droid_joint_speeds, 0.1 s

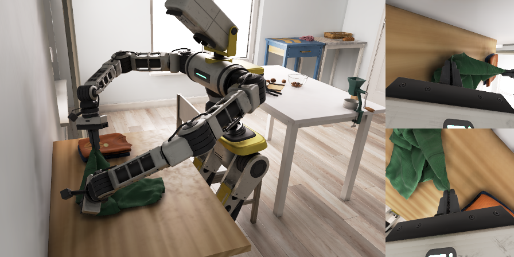R joints 87 36 -100 85 -80 68 1, 499 -127 118, -1 25 -97, 70 -68 -19, 3. L joints 76 27 -110 50 -28 44 -28, 598 115 48, 19 -69 -70, -35 -71 61, 3. Torso joints 372. Base. Camera 713 1041 710, -44 -80 -41, -88 47 3

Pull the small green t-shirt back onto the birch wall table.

[-0.16, 0.15, 0.02, -0.18, 0.03, -0.06, -0.58, 0.99, 0.00, 0.00, 0.00, 0.00, 0.00, 0.00, 0.00, 1.00, 0.000, 0.000, 0.000, 0.00]
